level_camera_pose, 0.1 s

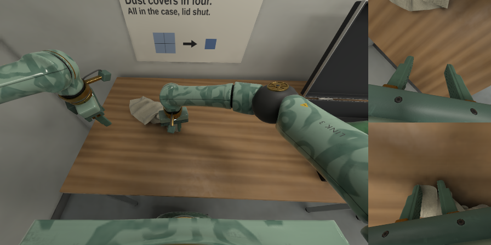R -42 533 343, 0 100 1, -98 0 -21, 28. L -281 383 302, 0 98 19, 56 16 -82, 55. Base. Head 0 54. Camera 547, 0 81 58, 100 0 0
R489633336500600501402500479028 L430596326500598519556516418055 B500500500 E500500

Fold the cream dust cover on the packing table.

R489634336500600501402500479023
